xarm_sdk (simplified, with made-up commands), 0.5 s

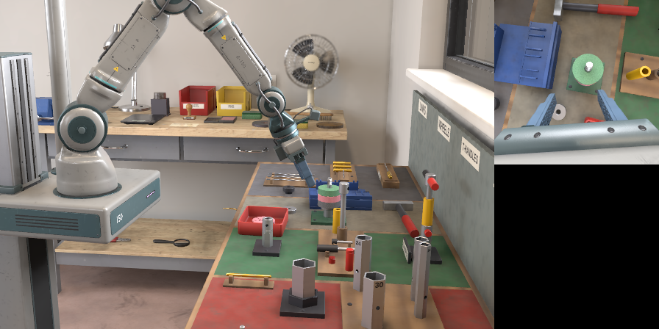R 579 197 110, 41 15 -90, 35 -94 0, 69. Base. Camera 755 -1313 522, -21 95 -24, 98 22 0
arm.set_servo_cartesian([579.3, 197.1, 109.8, 179.8, -25.6, 20.5])
arm.set_gripper_position(533)
base.move(0.0, 0.0, 0.0)

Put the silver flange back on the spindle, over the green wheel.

arm.set_servo_cartesian([527.3, 235.0, 59.8, 179.7, -25.1, 26.6])
arm.set_gripper_position(510)
base.move(0.1, 0.0, 0.0)
